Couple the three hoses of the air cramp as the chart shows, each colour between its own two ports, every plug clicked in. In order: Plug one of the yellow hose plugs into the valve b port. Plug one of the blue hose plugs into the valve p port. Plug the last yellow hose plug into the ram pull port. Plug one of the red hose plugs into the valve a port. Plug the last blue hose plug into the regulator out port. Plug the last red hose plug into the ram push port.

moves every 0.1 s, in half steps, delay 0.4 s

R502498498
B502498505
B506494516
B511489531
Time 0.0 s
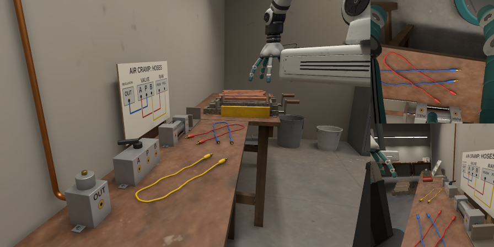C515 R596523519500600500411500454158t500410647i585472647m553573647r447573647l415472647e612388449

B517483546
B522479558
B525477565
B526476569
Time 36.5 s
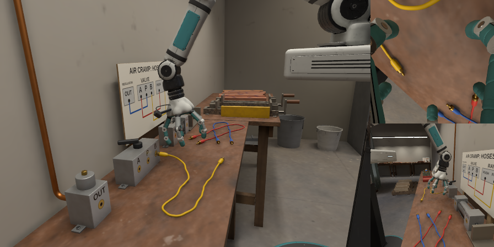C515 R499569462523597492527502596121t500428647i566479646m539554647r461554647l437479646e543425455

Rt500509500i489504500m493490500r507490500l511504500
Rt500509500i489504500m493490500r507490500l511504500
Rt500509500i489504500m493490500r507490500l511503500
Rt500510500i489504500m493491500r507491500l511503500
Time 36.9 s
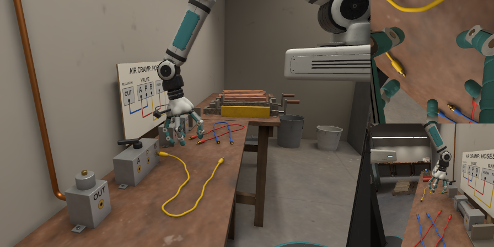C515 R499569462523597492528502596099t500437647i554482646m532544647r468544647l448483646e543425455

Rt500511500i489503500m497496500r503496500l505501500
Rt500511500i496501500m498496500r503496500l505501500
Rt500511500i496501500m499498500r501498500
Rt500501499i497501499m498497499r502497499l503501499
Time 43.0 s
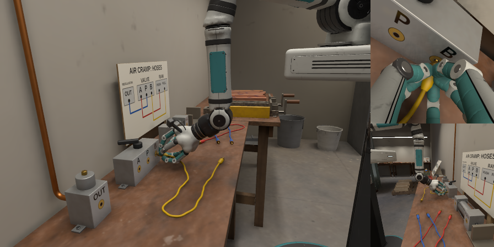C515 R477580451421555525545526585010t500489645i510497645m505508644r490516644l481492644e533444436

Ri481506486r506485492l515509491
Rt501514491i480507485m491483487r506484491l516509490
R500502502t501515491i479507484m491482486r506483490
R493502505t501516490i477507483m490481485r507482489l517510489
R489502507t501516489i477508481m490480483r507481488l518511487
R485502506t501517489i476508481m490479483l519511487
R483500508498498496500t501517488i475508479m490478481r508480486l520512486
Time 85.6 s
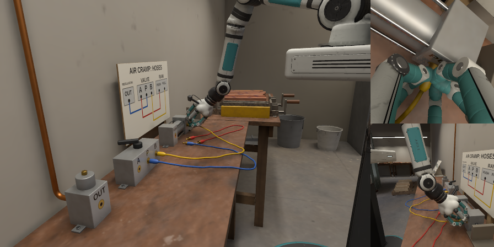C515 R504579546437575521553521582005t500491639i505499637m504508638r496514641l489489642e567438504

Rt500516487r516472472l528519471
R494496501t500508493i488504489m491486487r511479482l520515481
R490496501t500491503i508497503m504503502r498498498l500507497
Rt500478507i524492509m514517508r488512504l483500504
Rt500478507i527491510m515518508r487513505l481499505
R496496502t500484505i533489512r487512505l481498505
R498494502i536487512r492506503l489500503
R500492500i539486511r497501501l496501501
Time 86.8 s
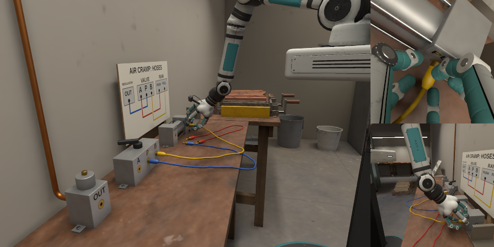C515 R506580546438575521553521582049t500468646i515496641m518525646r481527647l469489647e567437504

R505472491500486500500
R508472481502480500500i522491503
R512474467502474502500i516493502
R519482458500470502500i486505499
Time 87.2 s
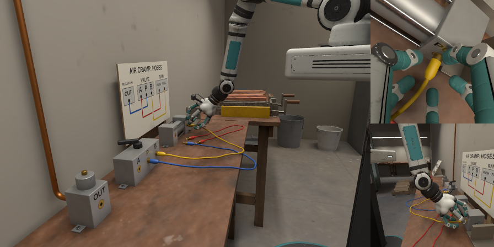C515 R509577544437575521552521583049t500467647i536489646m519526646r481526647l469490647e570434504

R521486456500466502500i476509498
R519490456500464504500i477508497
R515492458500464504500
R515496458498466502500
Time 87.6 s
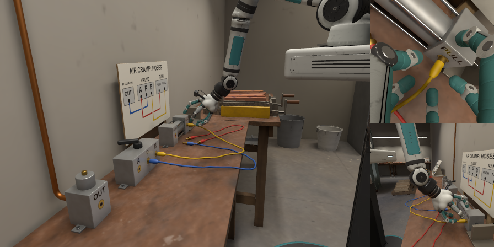C515 R511572539434574511538520590049t500467647i557481650m519526646r481526647l469490647e573429504

R515498458498466502500
R515498458498464504500
R515496460498464504500
R515496460500466504500
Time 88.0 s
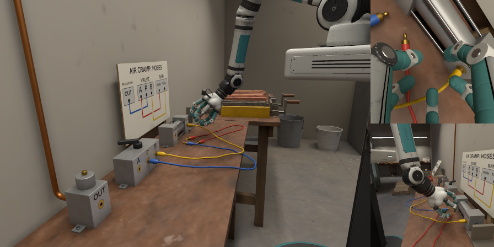C515 R515570529431572494513521597049t500467647i533489647m519526646r481526647l469490647e576428505

R515498458500466504500
R516502454498464502500
R516504454498466502500
R513506455498470502500
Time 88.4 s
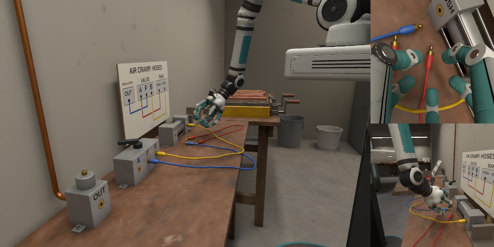C515 R518570520434571475487522597049t500467647i532490647m519526646r481526647l469490647e577429507

R513510461498474502500
R509516473498482502500
R506518485498488502500
R503510492
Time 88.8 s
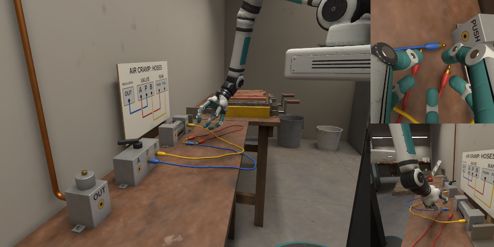C515 R521571509441569458462522590049t500467647i532490647m519526646r481526647l469490647e576431507

R500502498500498500500
hold
R502498498
R500500498
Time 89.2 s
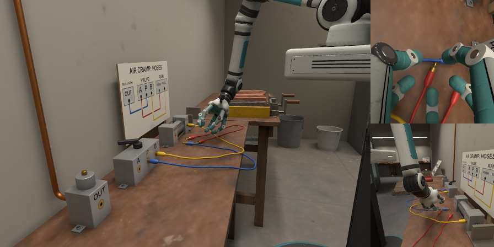C515 R523574504446568451452523584049t500467647i532490647m519526646r481526647l469490647e574434508

R492506501
R481514504
R475522505502498500500
R473526507
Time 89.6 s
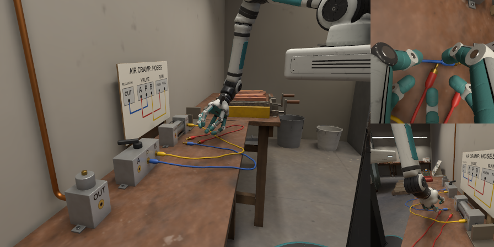C515 R523574504447568450451523584049t500467647i532490647m519526646r481526647l469490647e574435508

R479526506
R486524502
R494522501
R500518500
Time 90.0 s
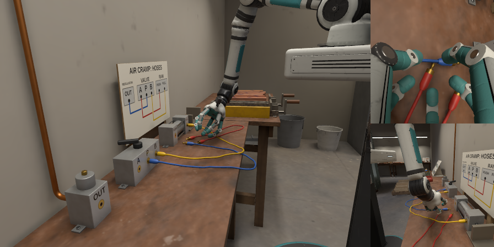C515 R517579505447568450450522584049t500467647i532490647m519526646r481526647l469490647e571440508

R502516500
R502512500t500502500i498501500m500499500r501498500l502501500
R502508500t500505500i495502500m498497500r503496500l504502500
R502508498r502496500l503503500
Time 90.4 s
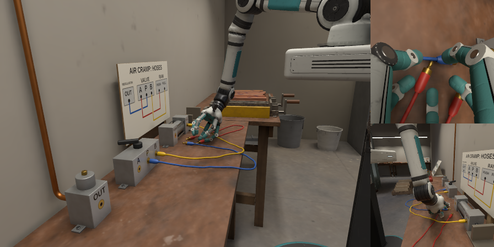C515 R515584505447568450450522584049t500467647i532490647m519526646r481526647l469490647e569445508

R500506498t500505500i495502500m497497501r501497501l503503501
R500506498t500504500i496501500m497497500
R500506496t500503499i495502498m497496498r501496499l502503499
R500506496t500511495i484505493m491487493r507488494l512506494
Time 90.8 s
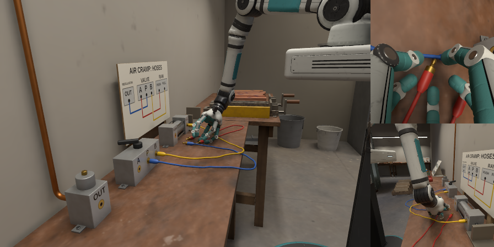C515 R515586506447569450450522584041t500471647i528491647m518524646r486522646l475490646e569447509

R500506496t500521489i472509483m483477484r514476484l524511484
Rt500528481i463512470m478469471r520468470l534515471
Rt500524483i470510473m481474473r518467468l532518469
R502498498t500514490i481507485m487482484r513473477l525516478
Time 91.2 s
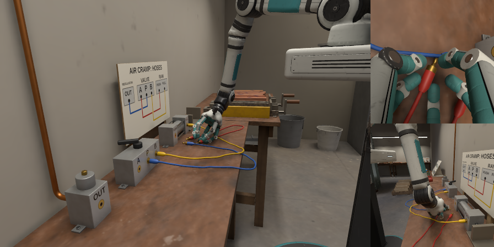C515 R515587506447569450450522584032t500475646i523493646m515520645r489519645l480491645e569448509

Rt500517488i477508480m485479479r515470471l529519472
Rt500517487m484478478r516469470l530519471
Ri476508478l530519470
R502498500
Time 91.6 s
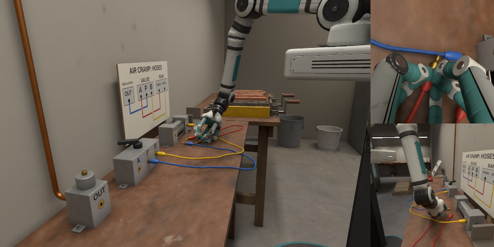C515 R515588505447569450450522584006t500490639i506498637m505508638r497513641l489490641e568449509

R504492502m484478477
R506488503
R509488507
R513492510
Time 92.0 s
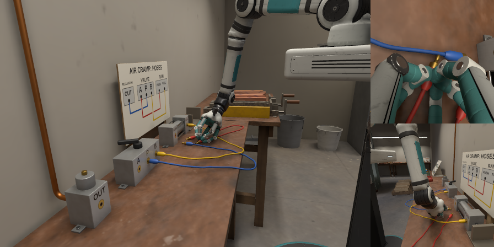C515 R515588505447569450450522584006t500490639i506498637m505507638r497513642l489490642e568449509

R513494510
R513494510
R511488507
R507482505
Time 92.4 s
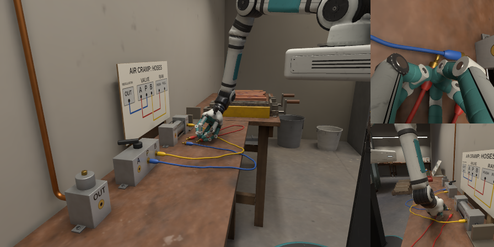C515 R517586507447568450450522584006t500490639i506498637m505507638r497513642l489490642e570447510

R504474502
R502466500
R502462498
R502468498
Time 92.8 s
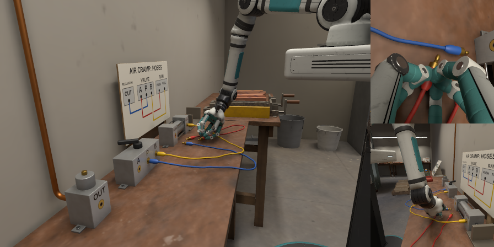C515 R519584509447568450450522584006t500490639i506498637m505507638r497513642l489490642e571446510

R500480500
hold
hold
R502498498
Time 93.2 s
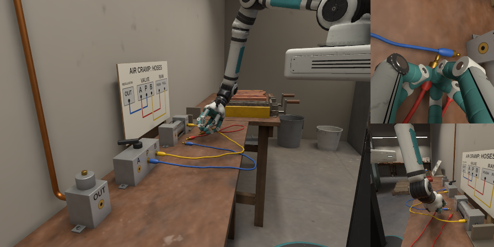C515 R519578509447569450450522584006t500490639i506498637m505507638r497513642l489490642e573440509

R502496496
R496482485500504500500
R487468470500510500500
R478464447500514500500
R470468428500520500500
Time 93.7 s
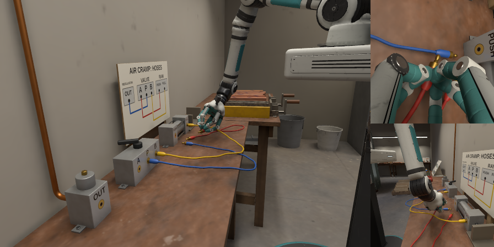C515 R519576509447568450450522584006t500490639i506498637m505507638r497513642l489490642e573438509

R465478419500522500500
R466488417500524500500
R466498417500526502500
R465500419500528502500
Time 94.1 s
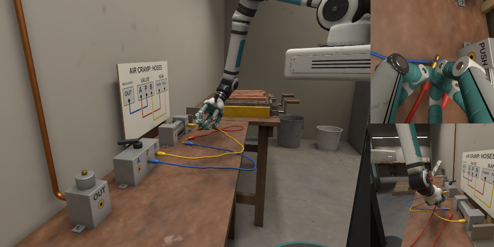C515 R516571503444568454456522587006t500490639i506498637m505507638r497513642l489490642e571432504

R467502421500528500500
R467502421500528500500
R467502421500530502500
R469500422500530502500
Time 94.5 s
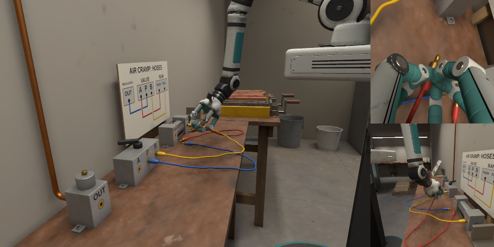C515 R506569483435568466475522594006t500490639i506498637m505507638r497513642l489490642e560425489

R469500422500530500500
R467500423500530502500
R467502423500530502500
R467502423500530500500
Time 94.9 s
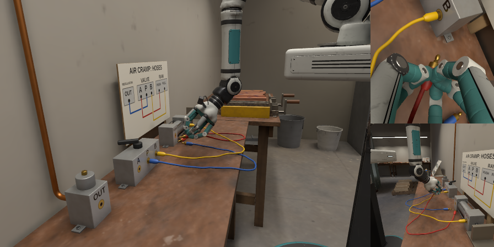C515 R499569468430569479493522597006t500490639i506498637m505507638r497513642l489490642e551425477

R467500421500530500500
R467500419500528500500
R465504419500526500500
R463508423500526502500
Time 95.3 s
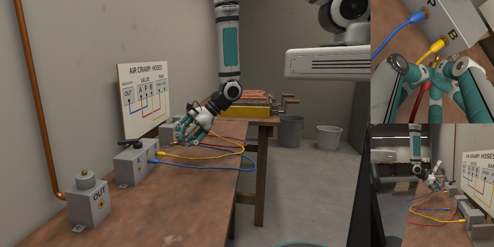C515 R492570451427568495514523596006t500490639i506498637m505507638r497513642l489490642e542425454

R464514431500522502500
R467520444500518500500
R469522458500514500500
R476522469500512500500
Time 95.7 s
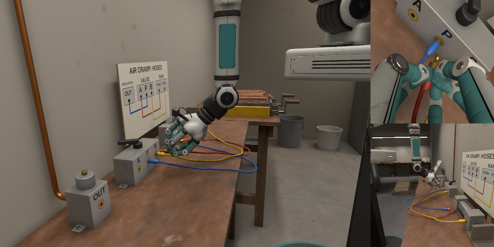C515 R483571432428568511536523591006t500490639i506498637m505507638r497513642l489490642e541428425

R482520480500508500500
R487514488500504500500
R495506495
R500500500
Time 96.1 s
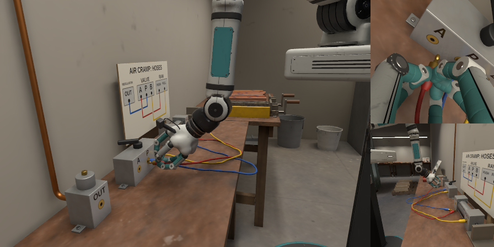C515 R476576422430568520546523586006t500490639i506498637m506507638r497513642l489490642e541433415

hold
hold
R500498502500504502500
R495498505500506502500
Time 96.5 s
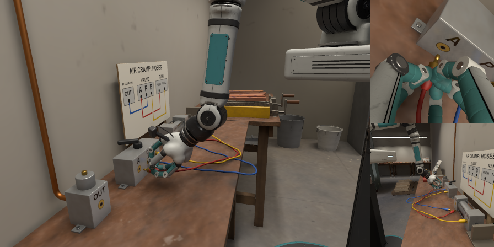C515 R473579419431568523550523584006t500490639i506498637m506507638r497513642l489490642e540437412

R491498505
R487498506
R487498506
R489496505
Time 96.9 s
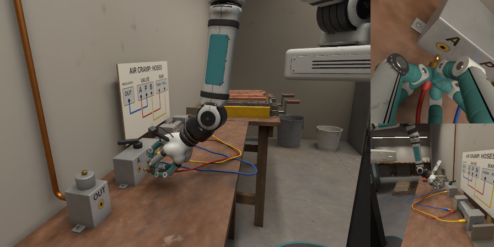C515 R473579419431568523551523583006t500490639i506498637m506507638r497513642l489490642e540438412

R489496505
R489498505
R489498505
R485496506
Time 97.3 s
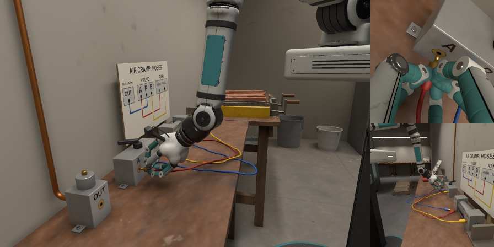C515 R470580420431568524552523582006t500490639i506498637m506507638r497513642l489490642e539438413

R483496506
R485498506
R481496506
R479496508
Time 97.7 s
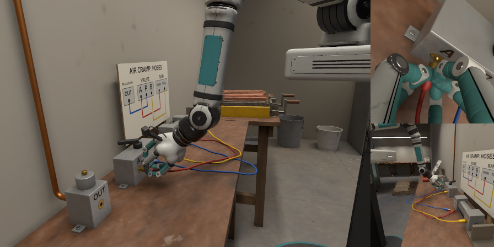C515 R468580421431568524552523583006t500490639i506498637m505507638r497513642l489490642e539439414

R477496507
R475496507
R481496508i477508479
hold
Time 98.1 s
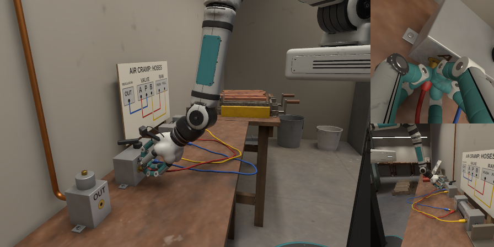C515 R466580421431569524552523583005t500490639i506498637m505507638r497513642l489490642e538439415

R489496505
R498496502
R504496500
R508496499
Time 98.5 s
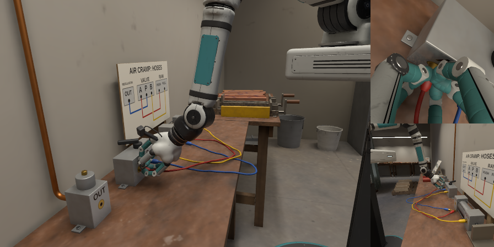C515 R465580421432569524552522583005t500490639i506498637m505507638r497513642l489490642e538440415

R510496499
hold
hold
R504498500m485479478r516471470l529519470
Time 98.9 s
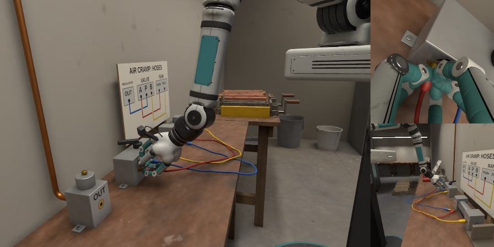C515 R465579421431568524552523582005t500490639i506498637m505507638r497513642l489489642e538439415

R502498500t500509494i486505489m490487488r511479482l521515481
R500498502t500492503i507498503m503504502r498498498l500507497
Rt500479507i523493509m513518508r487513504l483500504
R506498499t500479506i524493508m513519508r486514504l479499505
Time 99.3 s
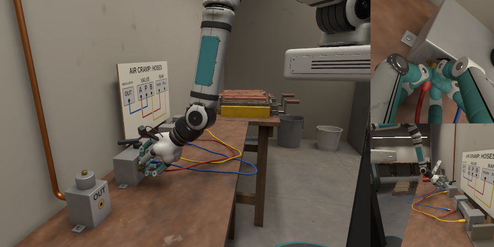C515 R465579421431568524552523582005t500490639i506498637m505507638r497513642l489489642e538439415

R512498497i522494507r485514505l479498505
R510494497i521494506m505507502r491506502l488500502
R510490497i518495505r496501501l497501501
R515488496i515496504l501501500
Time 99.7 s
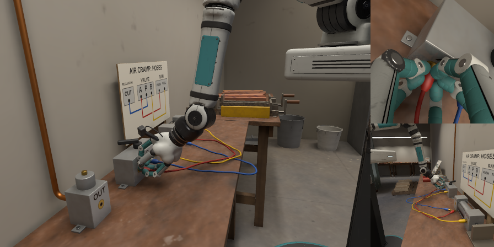C515 R466580421431568524552523582034t500473645i516494642m514519644r489522644l478490645e538439415

R519484496i511497502
R520476504500502500500l502500500
R520468515500504500500i499500500
R526468537500506500500i493502499
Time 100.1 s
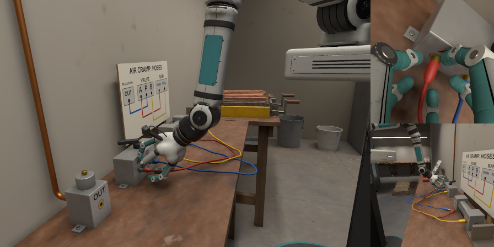C515 R469578420431568524552523582050t500468646i533489647m519526646r480527647l467490647e539438414

R529474558500508500500i492502499
R533484575500510500500i494502499
R534490583502512500500
R534494587502514500500
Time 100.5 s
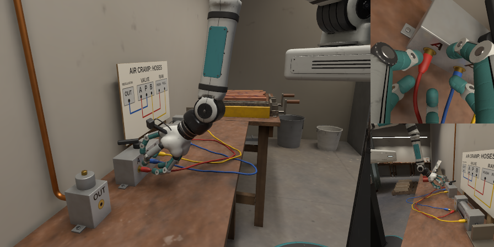C515 R472574422431568526553523581050t500467646i539488648m519526647r480527647l469490647e541433414

R534496589500514500500
R534496589500516500500
R534496587500516500500
R534496587500516500500
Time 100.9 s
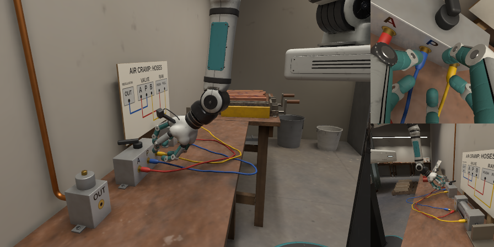C515 R480571442434568532560523576050t500467646i532490647m519526647r480527647l469490647e541428425

R534496587500516500500
R532496586502516500500
R534496589502514500500
R534496587500514500500
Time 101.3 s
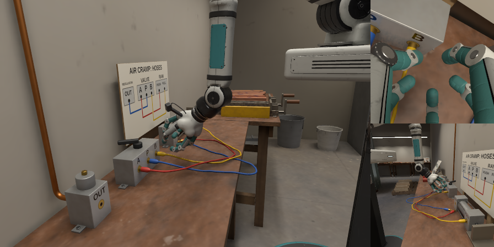C515 R486570459438568538568523570050t500467646i532490647m519526647r480527647l469490647e540427434

R532498586500514500500
R529506576500510500500
R525512561500508500500
R517516542
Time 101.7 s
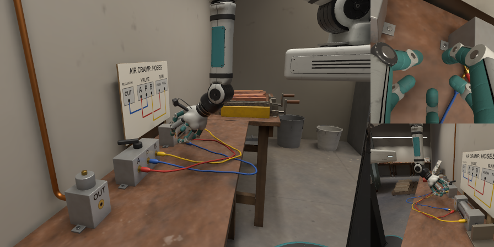C515 R494570480443568546576523561050t500467646i532490647m519526647r480527647l469490647e542426450

R511518524502504500500
R507514509
hold
hold
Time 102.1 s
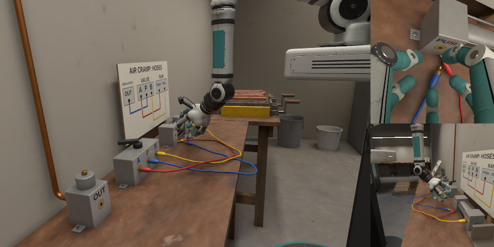C515 R498572493446568549580523556050t500467646i532490647m519526647r480527647l469490647e543427459

hold
R505506511
R506514521
R507520529
R507524529498500502500
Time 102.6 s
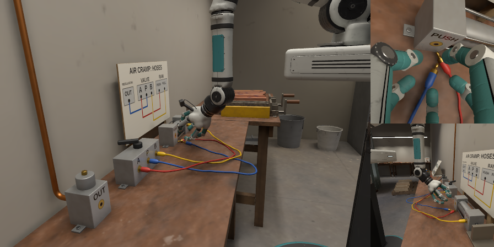C515 R499574495446568550580522555050t500467646i532490647m519526647r480527647l469490647e542430461

R507526523
R506522517
R505520509
R502518502
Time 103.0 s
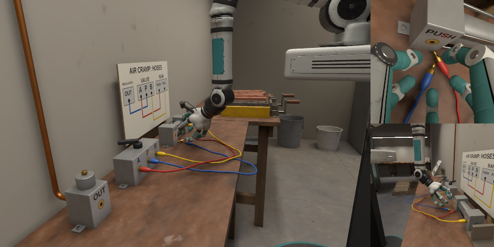C515 R500577499447568550580522555050t500467646i532490647m519526647r480527647l469490647e542433465

R502518500
R502514500t500501500i497501500m499499500r501498500l502501500
R502508500t500504500i494502500m497496500r502496500l505502500
R502506500r501496500l504502500
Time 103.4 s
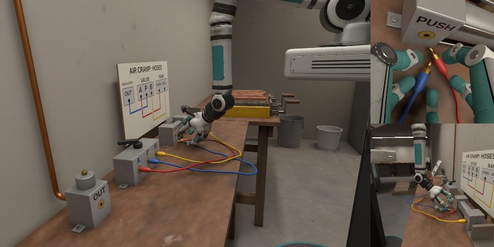C515 R500583503446568550580523555050t500467646i532490647m519526647r480527647l469490647e541440470

R502506500t500504501i495501500m497496500r501496501l503502501
R502506500t500504500m498497500l501502500
Rt500507497i488504495m493491496r504492497l509505496
R502506502t500516492i476508487m486481488r510482489l520509488
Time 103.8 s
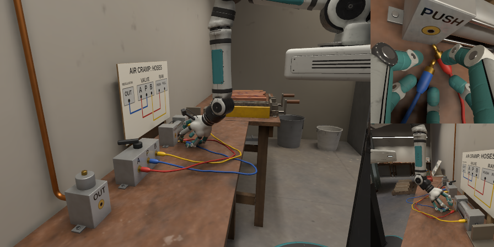C515 R500586503446568549580523555043t500470646i528491647m518524647r485524646l474490646e540442470

Rt500524486i466511476m480472477r517472478l531512478
R502500500t500527481i466511469m479471470r519467468l535515468
R502498498t500517488i478508481m486479480r514472475l527517475
Rt500510494i487506490m489485488r509478483l521516483
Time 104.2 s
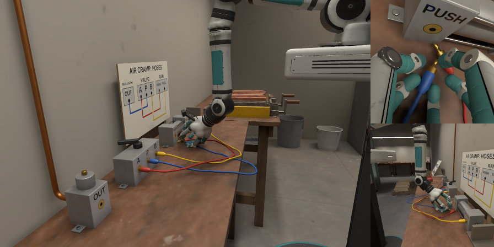C515 R500587503446568549580523555033t500475646i523492646m514520646r488520646l479491645e540442470

Rt500504498i495503497m493491494r505484490l514513490
Rt500499501i502501501m497497499r500490495l507510495
Rt500493503i510499505m501503503r495496500l498507500
Rt500489504i516497507m504508505r491502503l492505503
